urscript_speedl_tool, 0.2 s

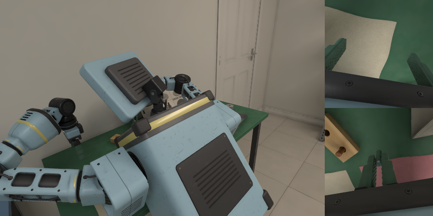R -211 484 961, 0 100 0, 75 0 66, 11. L -410 445 642, 1 100 0, -63 0 78, 110. Base. Camera 1395, -4 40 92, 100 9 0

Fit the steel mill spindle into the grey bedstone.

speedl(in_tool([-0.084, 0.226, 0.002, 0.00, 0.00, 0.00]), a=5) # right
rq_move(254) # right
speedl(in_tool([0.000, 0.000, 0.000, 0.00, 0.00, 0.00]), a=5) # left
rq_move(0) # left
set_base([0.000, 0.000, 0.00])
